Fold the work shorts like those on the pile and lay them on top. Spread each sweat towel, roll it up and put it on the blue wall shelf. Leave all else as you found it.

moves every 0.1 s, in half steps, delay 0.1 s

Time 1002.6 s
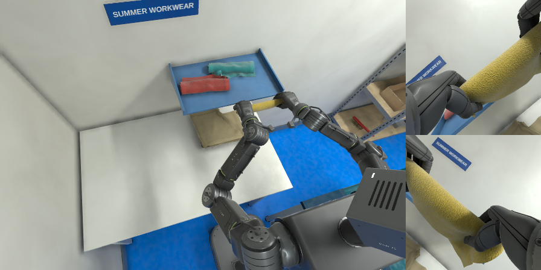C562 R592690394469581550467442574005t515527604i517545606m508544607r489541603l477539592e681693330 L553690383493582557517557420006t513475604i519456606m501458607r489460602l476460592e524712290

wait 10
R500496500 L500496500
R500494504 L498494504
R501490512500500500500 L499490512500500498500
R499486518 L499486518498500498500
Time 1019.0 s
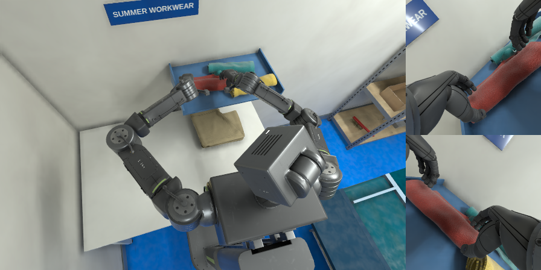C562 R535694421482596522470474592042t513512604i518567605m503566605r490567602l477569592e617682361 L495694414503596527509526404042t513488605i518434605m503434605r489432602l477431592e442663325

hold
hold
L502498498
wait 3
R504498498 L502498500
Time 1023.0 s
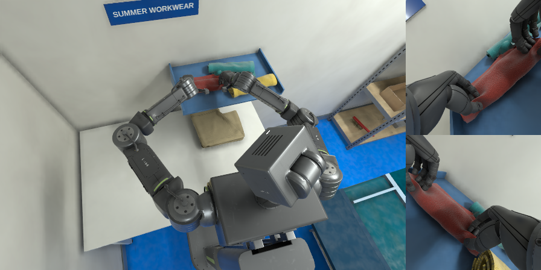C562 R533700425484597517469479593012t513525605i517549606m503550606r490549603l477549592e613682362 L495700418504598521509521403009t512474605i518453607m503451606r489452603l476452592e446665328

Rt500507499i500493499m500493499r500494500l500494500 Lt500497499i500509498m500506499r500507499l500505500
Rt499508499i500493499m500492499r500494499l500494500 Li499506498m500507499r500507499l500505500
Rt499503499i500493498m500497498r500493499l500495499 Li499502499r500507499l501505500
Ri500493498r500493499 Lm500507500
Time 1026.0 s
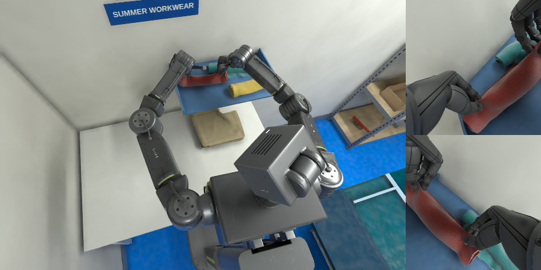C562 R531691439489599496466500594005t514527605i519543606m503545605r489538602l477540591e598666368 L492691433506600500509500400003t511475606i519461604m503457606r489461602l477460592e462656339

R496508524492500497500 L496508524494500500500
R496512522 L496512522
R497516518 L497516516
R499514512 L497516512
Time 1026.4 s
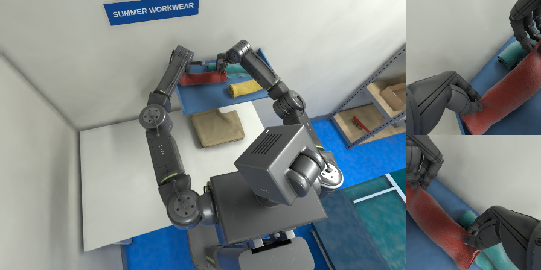C562 R530693443490599492466504594005t514527605i519543606m503545605r489538601l477540591e591663368 L491693437506600497509497400003t511475606i519461604m503457606r489461602l477460592e469656342

R498512506 L498514506
hold
hold
hold
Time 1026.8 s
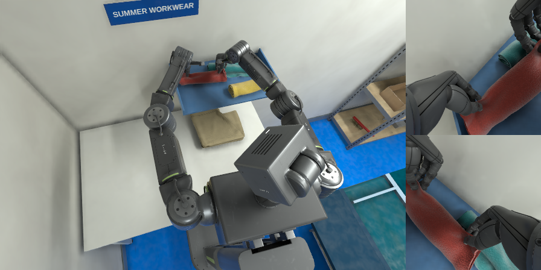C562 R529694444490599492466504594005t514527605i519543606m503545605r490538601l477540591e590663368 L491695438506600497509497400003t511475606i519461604m503457606r489461602l477460592e471656343

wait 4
R502500496 L500500494
hold
hold
hold
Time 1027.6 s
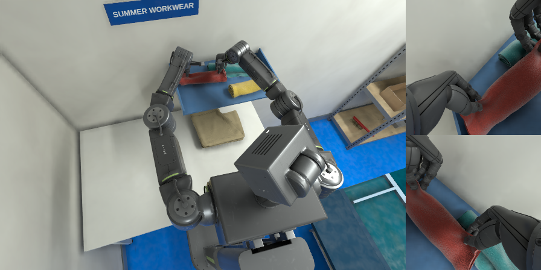C562 R529694444490599492466504594005t514527605i519543606m503545605r490538601l477540591e590664368 L491695438506600498509497400003t511475606i519461604m503457606r489461602l477460592e471657343

hold
R500496500504500502500 L500496500
R498492506506500502500t500514495i499496498m500499499r500504501l499504501 L500494506504500500500t502484495i499503499m501501499r500496501l498496501
R497488508508500503500t499500498i499509500m500510500r499516502l498516502 L501492508t502498498i500488502m500489500r498484502l497485502
R496486506508500503500t499488499i499519500m500515499r499524502l500525501 L500494506506500502500t501510499i500477501m500479500r499476500l499476500
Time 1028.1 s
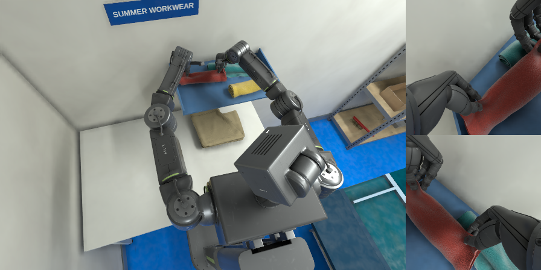C562 R529693446489599495466501594007t514528605i518546606m503548606r489544603l475545593e589663368 L491694440506600499509498400006t512474605i519458606m503453606r488456603l475455593e472656343

R498488504508500501500t499485500i499520500m500518500r500522500 L498494504506500502500t501514499i499477500m500483499r501481499
R498490504508500501500t499486500i500515499m500513500r501512499 L498494504506500502500i499482499m500487500r502491499
R498492504508500501500t499494500i500506499r501506499l501506499 L498496504506500500500t500506500i499491499r502493499l502493499
R498496504508500503500m500502500 L500498504506500500500i500497499
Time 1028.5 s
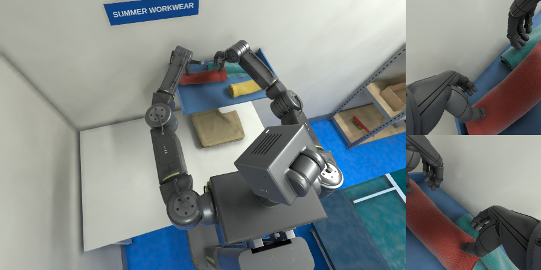C562 R528692447488599499466497594040t513513604i518566605m503566605r489565603l476566592e590663368 L490694441505600502509501400040t513487604i518434606m503435606r489437603l476434592e473656343

R498500504508500503500 L500500504506500502500
R498500506508500503500 L500500506508500501500r500499500
R498502506508500501500 L500500506
R498502504508500501500 L500500506506500500500
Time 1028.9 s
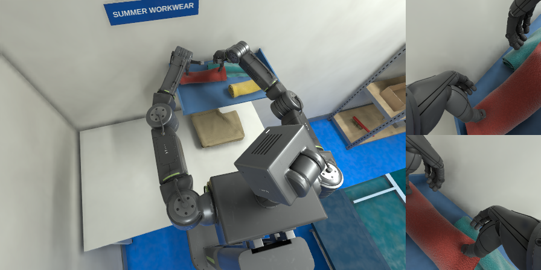C562 R528692449487599504466492594041t512512604i518566605m503566605r490566603l477568592e590664368 L490694443505600505509505401041t513488605i518434605m503434606r490434602l477432592e473657343

R498502502508500501500 L500500504506500500500
R500500502508500501500 L500500500508500501500
R502500500510500503500 L500500498
R500500498 L500500498506500502500
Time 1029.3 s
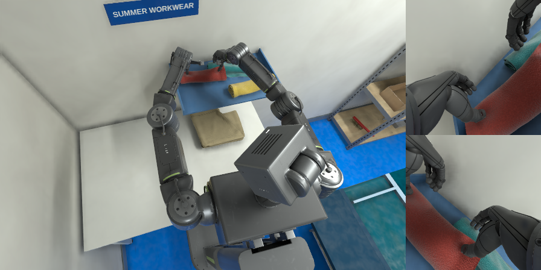C562 R528692450486599509467487593041t512512604i518566605m503566605r490566603l477568592e591665368 L490694445504600509509508401041t513488605i518434605m503434606r490434602l477432592e473657343

R500500496506500502500
L500498496504500500500
Rt501501500
hold
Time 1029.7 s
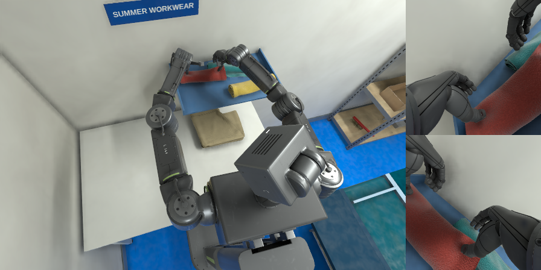C562 R528692450485598511467484593041t512512604i518566605m503566605r490566603l477568592e592666368 L490694445504599511509511401041t513488605i518434605m503434606r490434602l477432592e472658343

hold
hold
R502492496502500502500 L502492494
R502484496504500502500 L502484494504500500500e498490500
R502474496508500503500t500501500 L501474492508500501500
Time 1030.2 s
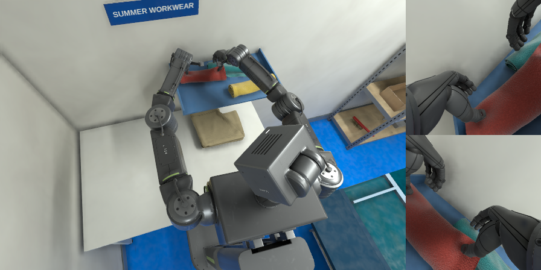C562 R527692450485598512467484593041t513513604i518566605m503566605r490566603l477568592e593666368 L490694445504599511509511401041t513488605i518434605m503434606r490434602l477432592e472657343

R504466494510500503500 L501464490512500501500
R503462488514500505500t499500500 L503462486516500501500
R505460482517500507500 L503460480518500501500
R508464475519500507500e542504499 L506464473520500503500
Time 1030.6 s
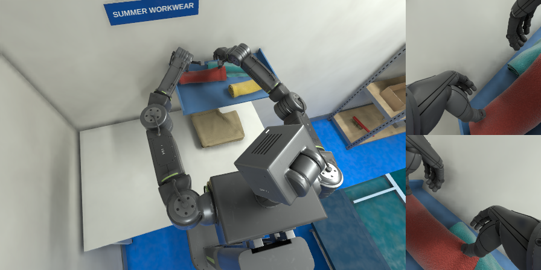C562 R528687450483597518467477592040t513513604i518566605m503566605r490566603l477568592e597667368 L490689444504598518509518402041t513488605i518434605m503434606r490434602l477432592e465656341

R508466469521500507500e544510497 L508466469520500503500
R510470465519500507500e540512497 L510470465518500501500
R511474463515500507500e538514495 L511472463516500501500
R511478463512500505500 L511476461516500501500
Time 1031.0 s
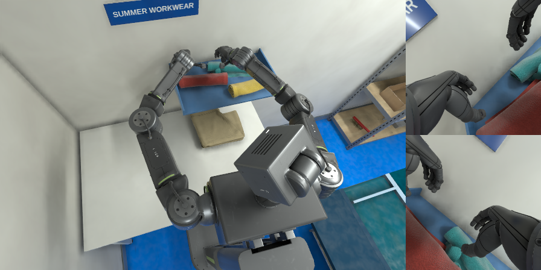C562 R529681446479594528468466589040t512513604i518566605m503566605r490566603l477568592e605669367 L491683440502596529509529405041t513488605i518434605m503434606r490434602l477432592e457656337

R511482461510500503500 L511480459514500501500
R511484459510500503500 L511484459512500501500
R513488459510500503500 L511488459512500501500
R511492463508500503500 L511490463510500499500e477500484
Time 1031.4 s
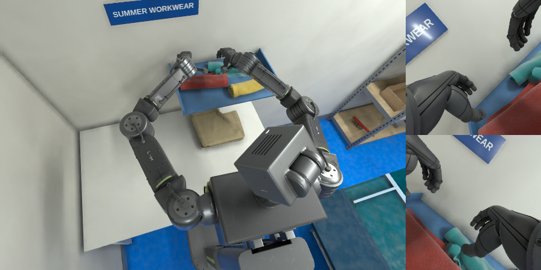C562 R531678440477591534469460586040t512513604i518566605m503566605r490566603l477568592e611671366 L493680434501593537509537407041t513488605i518434605m503434606r490434602l477432592e451657333

R510494471506500504500 L510494469508500499500
R507496481
R503500490
hold
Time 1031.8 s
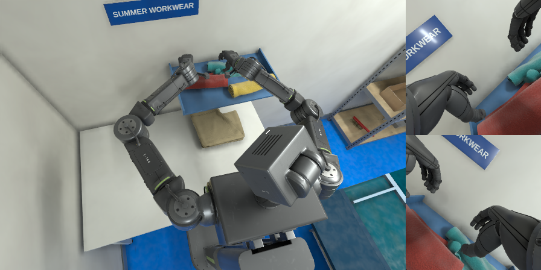C562 R532677436475589538470456585040t512513604i518566605m503566605r490566603l477568592e614672365 L494679430502591541509541409041t513488605i518434605m503434606r490434602l477432592e448657331

hold
R500498496
hold
hold
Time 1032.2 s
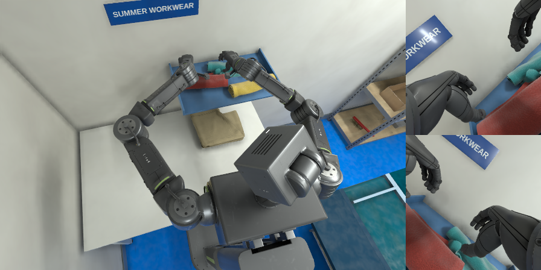C562 R532678436475589538470456585040t512513604i518566605m503566605r490566603l477568592e614672365 L494679430502591541509541409041t513488605i518434605m503434606r490434602l477432592e448657331

hold
R500496498
hold
hold
L502498496
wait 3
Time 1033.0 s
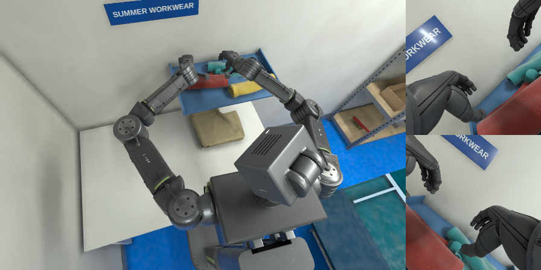C562 R532677436475589538470456585040t512513604i518566605m503566605r490566603l477568592e614672365 L494679430502591541509541409041t513488605i518434605m503434606r490434602l477432592e448657331

R504498494502500500500t500494500i500506500m500505500r500506500l500506500 L500498494t500505500i500495500m500495500r500494500l500495500
R505498492t500488500i500511500m500511500r500511500l500510499 L499496490502500500500t500511500i500489500m500489500r500489500l500490499
R507498489504500502500t500484500i500516500m500516500r500516500l500513496 L501496482506500502500t500516500i500485500m500485500r500485500l500487497
R509496485506500502500t501483499i500514500m500517500r500514499l500513494 L502494478508500501500t500517499i500486500m500483499r500484500l500487495
R511496483506500502500t501487499i500509500m500513500r500513499 L502494474508498501500t500513498i500490499m500487499r500490500
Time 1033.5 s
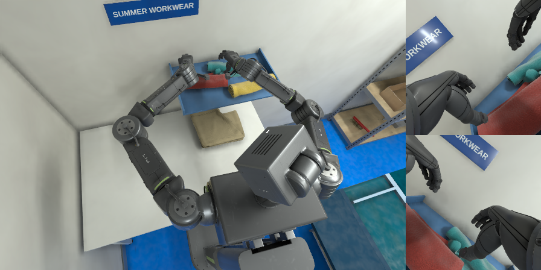C562 R532677435475589539470455584067t512500605i518580605m503579606r490580603l477579590e615673365 L494679429501590543509542410068t512501605i518421605m503421606r490420602l477420590e447657330

R513496483506500502500i500507499l500506497 L502492474508498501500i500493499r500493500l499494497
R511496483506500502500l500504498 L502492474r500496500
R511496485506500504500 L502492474506498500500
R511494483506500504500 L500494474508498499500
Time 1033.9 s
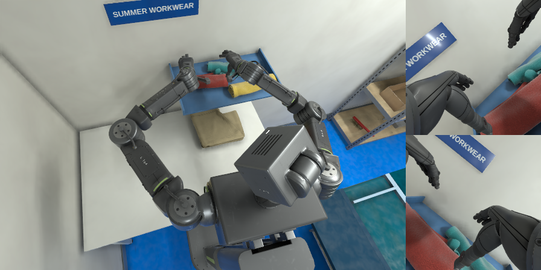C562 R534677433474587542471451582081t513490603i518589604m503589606r489590602l477587586e618674364 L494678425500589546510546412081t512510603i518411604m503411605r490410602l476413586e444658328

R511496483506500504500 L500494474508498501500
R511496483508500501500 L500494474508498501500
R511496483508500501500 L502492474508498501500
R511496483506500502500 L500492474508498501500
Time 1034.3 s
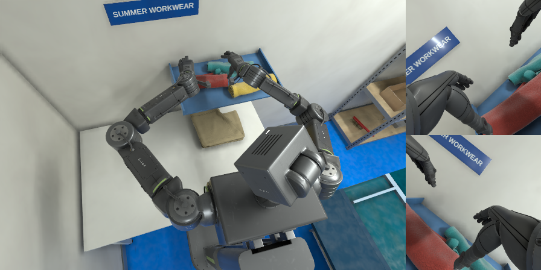C562 R536676431473585546472448580081t513490603i518589604m503589606r489590602l477588586e621676362 L494677421499586550511550414081t512511603i518411604m503411605r490410602l476412586e442659326

R511496483506498502500 L502494476508500501500
R509496485504500502500 L500494478506500500500
R507496489504500502500 L501496482504500500500
R505498492
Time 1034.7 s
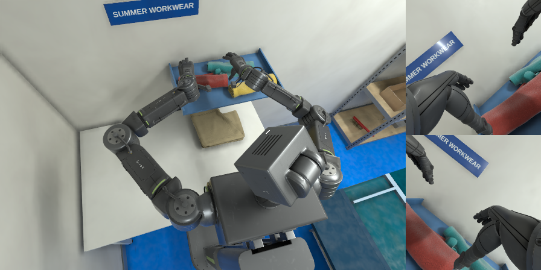C562 R537675428472583548472445579081t513490603i518589604m503589606r489590602l477588586e623677361 L494676418499584554511554416081t512511603i518411604m503411605r490410602l476412586e440660324

hold
hold
R500498498
hold
hold
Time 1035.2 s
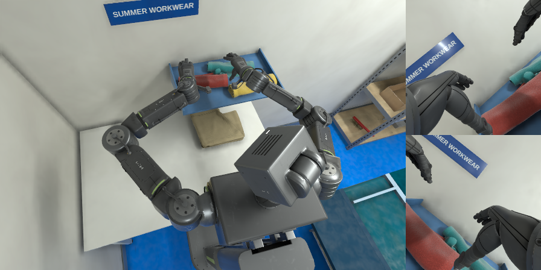C562 R538675428472583549472444578081t513490603i518589604m503589606r489590602l477588586e624677361 L494676417499584554511554417081t512511603i518411604m503411605r490410602l476412586e440660323

hold
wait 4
B494500500
B483500500
B469500500
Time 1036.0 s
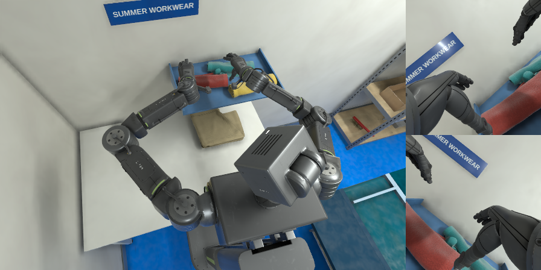C562 R538676427472583548472445579081t513490603i518589604m503589606r489590602l477588586e624677358 L495677416499584554511554416081t512511603i518411604m503411605r490410602l476412586e441660320

B457500500
B448500500
B442500500
B440500500
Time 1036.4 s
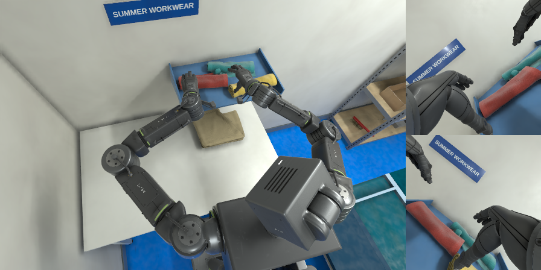C562 R543675403472582549472444578081t513490603i518589604m503589606r489590602l477588586e629677336 L500675392499584555511554417081t512511603i518411604m503411605r490410602l476412586e445660299

B442500500
B447500500
B456500500
B467500500
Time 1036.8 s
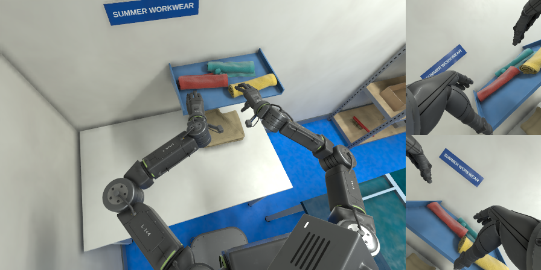C562 R548675380472582549472444578081t513490603i518589604m503589606r489590602l477588586e634677314 L505675369499584555511554417081t512511603i518411604m503411605r490410602l476412586e451660276

B480500500
hold
L498502506500500500500
hold
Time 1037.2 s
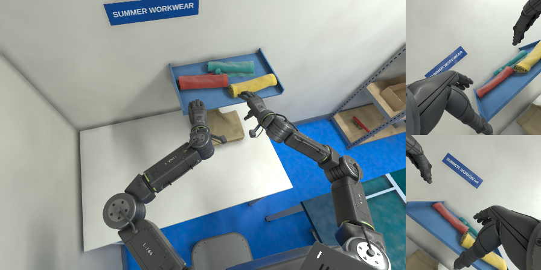C562 R549675376472582549472444578081t513490603i518589604m503589606r489590602l477588586e635677309 L506675365499584554511554417081t512511603i518411604m503411605r490410602l476412586e452660271

hold
L503494488
hold
hold
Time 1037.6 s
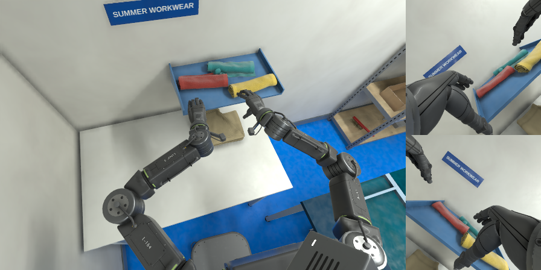C562 R549675376472582549472444578081t513490603i518589604m503589606r489590602l477588586e635677309 L506675365499584555511555417081t512511603i518411604m503411605r490410602l476412586e451660271

hold
hold
hold
hold
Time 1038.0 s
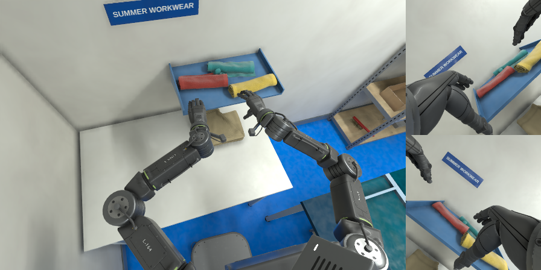C562 R549676376472583549472444578081t513490603i518589604m503589606r489590602l477588586e635677309 L506676365499584554511554417081t512511603i518411604m503411605r490410602l476412586e452660271

hold
hold
hold
hold
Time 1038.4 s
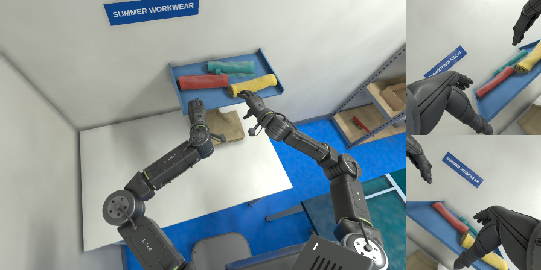C562 R549675376472582549472444578081t513490603i518589604m503589606r489590602l477588586e635677309 L506675365499584555511554417081t512511603i518411604m503411605r490410602l476412586e452660271

hold
hold
hold
hold
hold
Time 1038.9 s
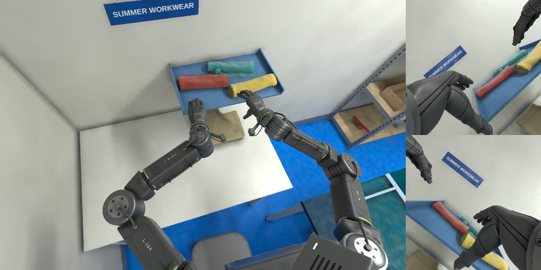C562 R549675376472583549472444578081t513490603i518589604m503589606r489590602l477588586e635677309 L506676365499584555511554417081t512511603i518411604m503411605r490410602l476412586e452660271

hold
hold
hold
hold
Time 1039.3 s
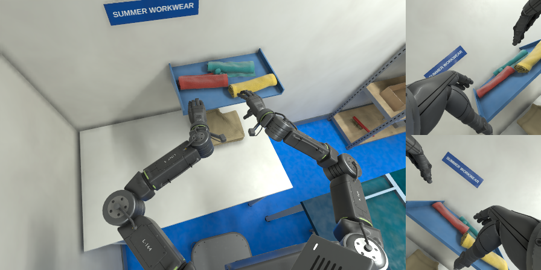C562 R549675376472583549472444578081t513490603i518589604m503589606r489590602l477588586e635677309 L506676365499584555511554417081t512511603i518411604m503411605r490410602l476412586e452660271

hold
hold
hold
hold
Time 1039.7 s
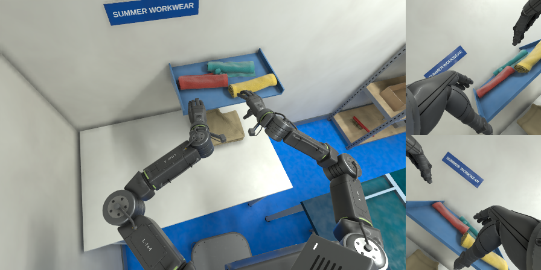C562 R549675376472583549472444578081t513490603i518589604m503589606r489590602l477588586e635677309 L506676365499584555511554417081t512511603i518411604m503411605r490410602l476412586e452660271

hold
hold
hold
hold
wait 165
done
